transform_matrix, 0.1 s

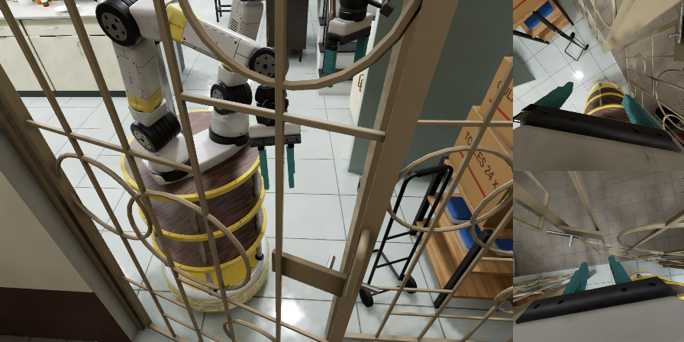R 591 -80 1157, 32 -20 -93, -65 -75 -7, 46. L 507 235 1293, 0 0 -100, 0 -100 0, 110. Camera 985 -456 1674, -59 46 -66, 65 76 -4
right matrix: 0.684 -0.654 0.323 0.591 -0.627 -0.754 -0.197 -0.080 0.372 -0.068 -0.926 1.157; gripper: 0.046
left matrix: 1.000 0.000 -0.001 0.507 0.000 -1.000 -0.001 0.235 -0.001 0.001 -1.000 1.293; gripper: 0.110

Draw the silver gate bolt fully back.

right matrix: 0.566 -0.740 0.364 0.632 -0.703 -0.664 -0.256 -0.064 0.431 -0.111 -0.895 1.127
left matrix: 1.000 0.000 -0.001 0.510 0.000 -1.000 0.000 0.237 -0.001 0.000 -1.000 1.293
